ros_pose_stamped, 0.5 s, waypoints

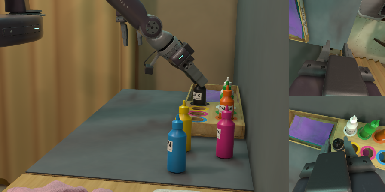R 657 85 112, 64 29 -71, 41 -91 -1, 42. L 410 296 200, 8 0 -100, -100 -1 -8, 40. Base. Camera 724 -1203 337, -17 96 -21, 98 18 1
right_pose: {position: {x: 0.6571, y: 0.0855, z: 0.1124}, orientation: {x: -0.905, y: -0.193, z: -0.369, w: 0.084}}
right_gripper: {position: 0.0423}
left_pose: {position: {x: 0.4100, y: 0.2959, z: 0.2000}, orientation: {x: -0.709, y: 0.704, z: -0.030, w: 0.028}}
left_gripper: {position: 0.0405}
base: {forward: 0.0000, left: 0.0000, turn_left: 0.000}

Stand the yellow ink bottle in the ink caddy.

right_pose: {position: {x: 0.6410, y: 0.0745, z: 0.1632}, orientation: {x: -0.906, y: -0.192, z: -0.369, w: 0.084}}
left_pose: {position: {x: 0.4099, y: 0.2959, z: 0.2002}, orientation: {x: -0.709, y: 0.704, z: -0.029, w: 0.029}}
base: {forward: 0.0001, left: 0.0002, turn_left: 0.000}
